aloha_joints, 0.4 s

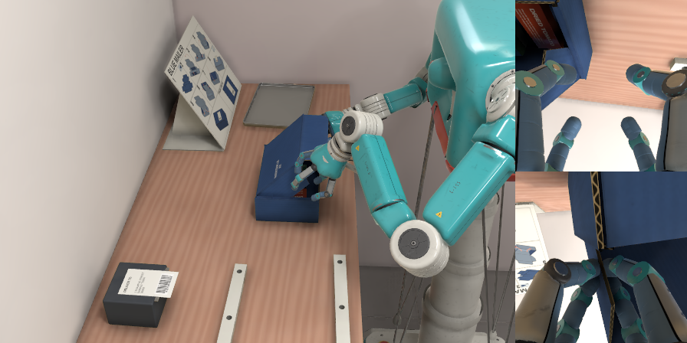R joints 3 28 -43 119 -29 -46 15, 447 -143 997, 92 24 -30, 7 67 74, 3, tips 0 -8 122, 8 0 123, 0 8 123, -9 0 123. L joints 33 38 -39 129 32 -94 17, 431 155 1060, 53 -19 -83, -52 69 -49, 60, tips 0 37 124, 37 0 124, 0 -37 123, -37 0 123. Torso joints 599. Base. Camera 411 1330 1928, 9 -81 -58, -100 -8 -4
[0.585, 0.660, -0.689, 2.258, 0.559, -1.638, 0.300, 0.48, 0.000, 0.037, 0.124, 0.037, 0.000, 0.124, 0.000, -0.037, 0.123, -0.037, 0.000, 0.123, 0.056, 0.486, -0.744, 2.083, -0.507, -0.797, 0.258, 0.02, 0.000, -0.008, 0.122, 0.008, 0.000, 0.123, 0.000, 0.008, 0.123, -0.009, 0.000, 0.123, 0.599, 0.000, 0.000, 0.000]

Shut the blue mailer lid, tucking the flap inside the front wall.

[1.001, 0.586, -0.815, 2.106, 0.899, -1.871, 0.535, 0.48, 0.000, 0.037, 0.124, 0.037, 0.000, 0.124, 0.000, -0.037, 0.123, -0.037, 0.000, 0.123, 0.061, 0.490, -0.747, 2.077, -0.495, -0.798, 0.255, 0.00, 0.000, -0.001, 0.118, -0.009, 0.003, 0.111, -0.001, -0.010, 0.112, 0.006, 0.003, 0.114, 0.599, 0.000, 0.000, 0.000]
